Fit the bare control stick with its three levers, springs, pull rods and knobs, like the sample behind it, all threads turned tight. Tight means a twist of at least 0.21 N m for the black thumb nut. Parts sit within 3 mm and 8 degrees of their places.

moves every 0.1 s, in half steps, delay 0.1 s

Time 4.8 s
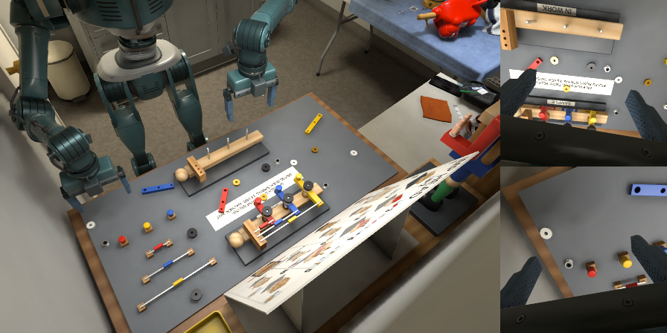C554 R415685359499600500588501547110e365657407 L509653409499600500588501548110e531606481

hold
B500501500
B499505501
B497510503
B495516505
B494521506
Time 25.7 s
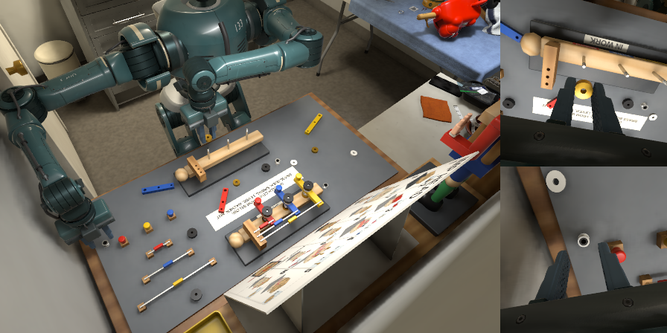C554 R413700338500600500582500557036e369642399 L479673402500600500582500557021e544625440

L497512503
L497512503
L497510503
L497510503
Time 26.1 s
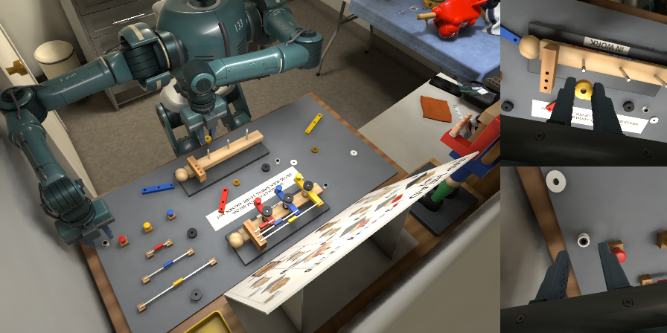C554 R413700338500600500582500557036e369642399 L479675402500600500582500557021e544626440

L498512501
L499512502
L499510504
L497510503
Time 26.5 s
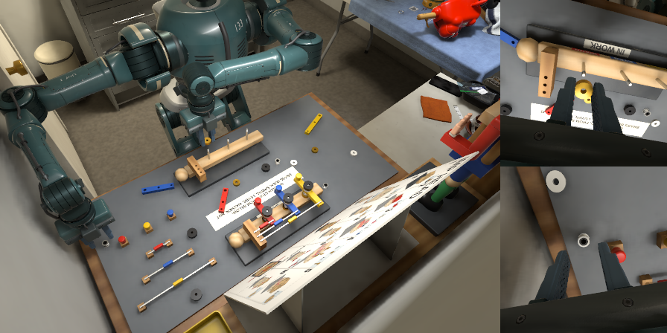C554 R413700338500600500582500557036e369642399 L478678403500600500582500557021e544627439

L498512501
L498512499
L500510500
L499510502
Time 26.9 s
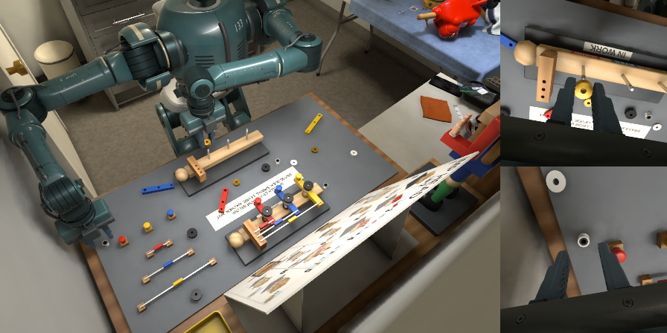C554 R413700338500600500582500557036e369642399 L478680403500600500582500557021e544628439

L499512502
L500512500
L500512500
L500512500
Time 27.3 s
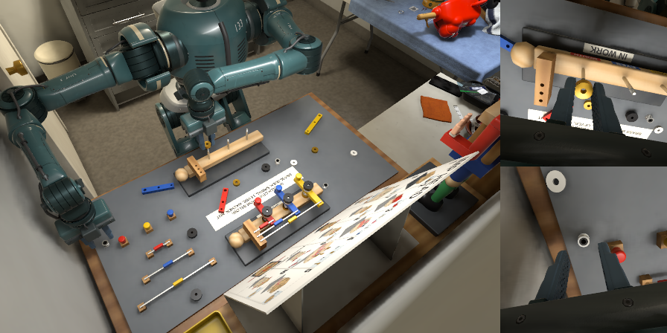C554 R413700338500600500582500557036e369642399 L478683403500600500582500557021e544629439

L500512500
L500510500
L500510500
L500512500
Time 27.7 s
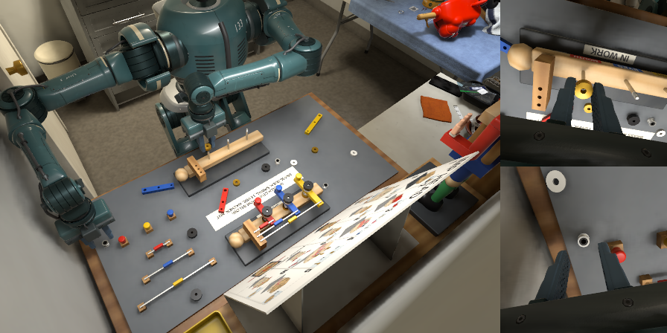C554 R413700338500600500582500557036e369642399 L478685403500600500582500557021e544631439

L500512500
L500512500
L500510500
L500508500
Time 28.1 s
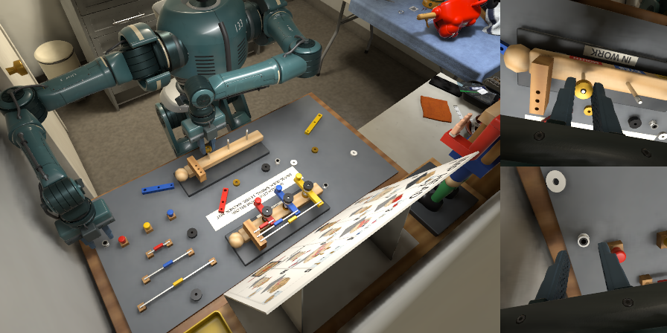C554 R413700338500600500582500557036e369642399 L478688403500600500582500557021e544632439

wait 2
L500500500
L500496500
L500498500
L500504500
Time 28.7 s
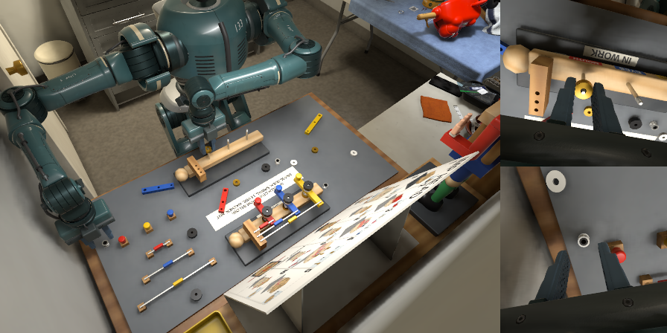C554 R413700338500600500582500557036e369642399 L478688403500600500582500557021e544632439

L500508500
L500508500
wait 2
L501500498
L501496498
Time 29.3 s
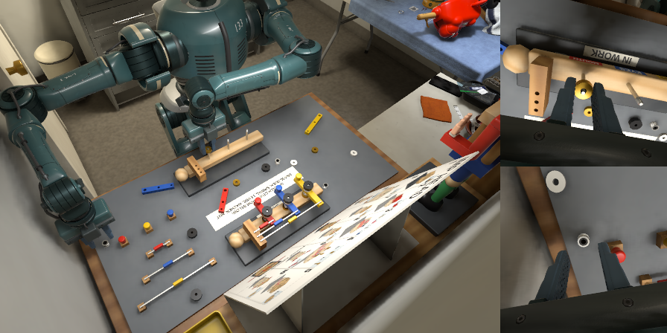C554 R413700338500600499582500557036e369642399 L478688403500600500582500557021e544632439

L501498498
L500504500
L500508500
L500508500
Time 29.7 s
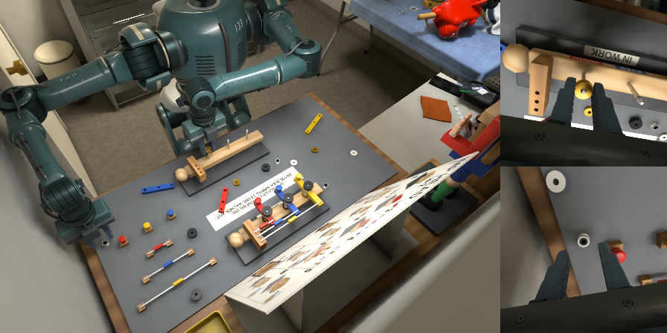C554 R413700338500600500582500557036e369642399 L478688403500600500582500557021e544632439

hold
hold
hold
L500514500
L500528500
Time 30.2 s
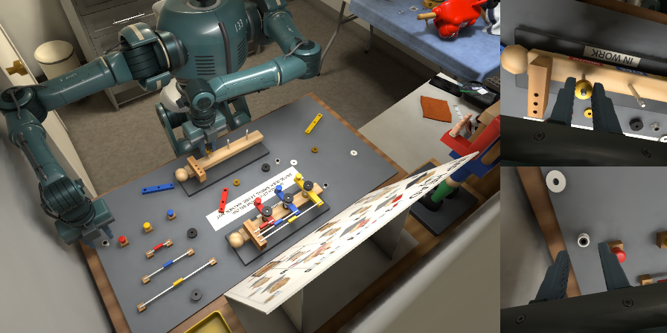C554 R413700338500600499582500557036e369642399 L478689403500600500582500557021e544633439

L500534500
L500532500
L500526500
L500516500
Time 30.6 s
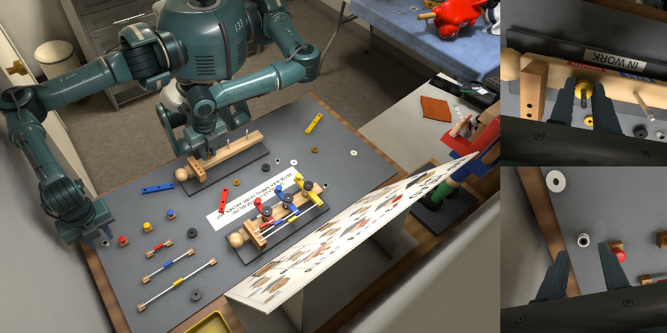C554 R413700338500600499582500557036e369642399 L478696403500600500582500557021e544636438

L499508502
hold
hold
L500502500
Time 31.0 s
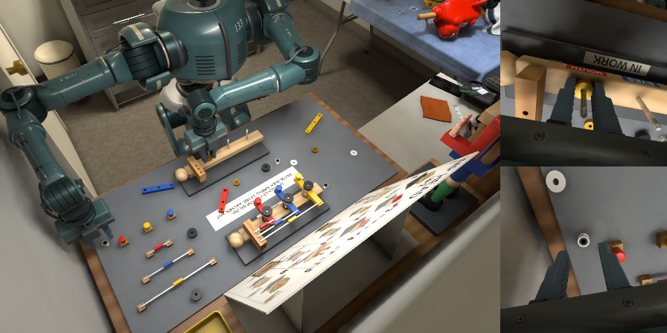C554 R413700338500600499582500557036e369642399 L478698403500600500582500557020e544637438

hold
R500504500
R499510502
R499512502
R499512502
R499512502
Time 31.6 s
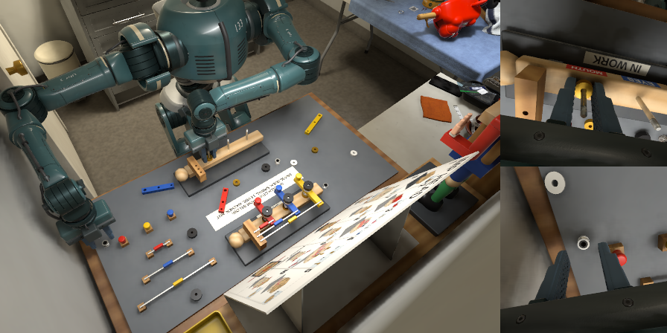C554 R413702338500600500582500557036e369642399 L478698403500600500582500557020e544637438

R499512504
R497512503
R498512501
R500512500
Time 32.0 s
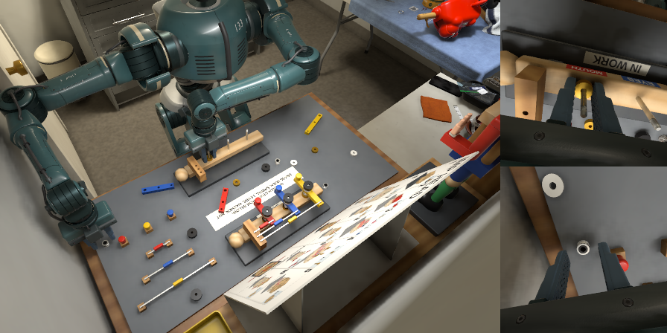C554 R413704339500600500582500557036e369643399 L478698403500600500582500557020e544637438

R500510500
R500510500
R500512500
R501512498
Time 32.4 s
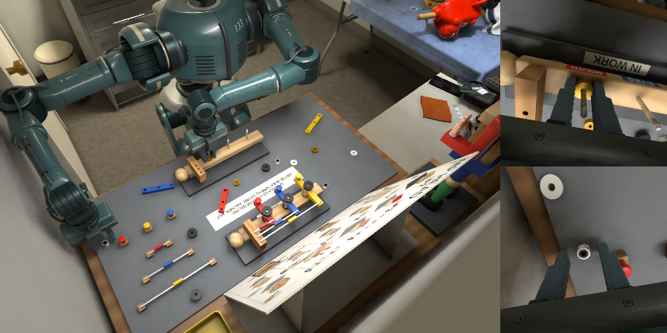C554 R413707339500600500582500557036e369643399 L478698403500600500582500557020e544637438

R500512500
R500512500
R500512500
R500512500
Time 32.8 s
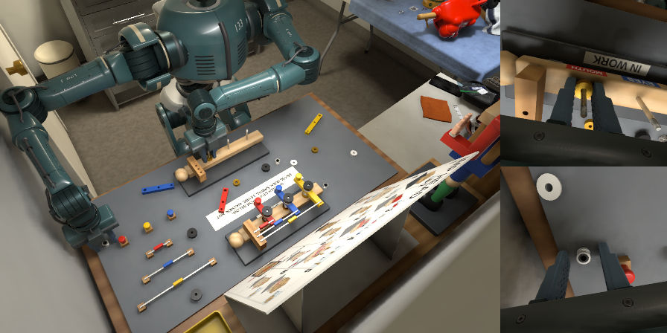C554 R413709339500600500582500557036e369643399 L478698403500600500582500557020e544637438

R500500500 L500500500
hold
hold
hold
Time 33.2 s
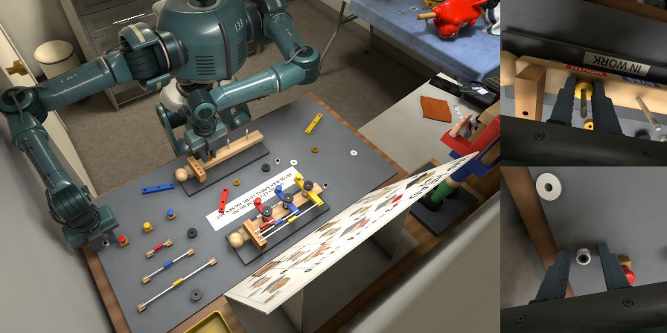C554 R413709339500600500582500557036e369643399 L478698403500600500582500557020e544637438

hold
hold
R500500500500500500464 L500500500500500500514
hold
hold
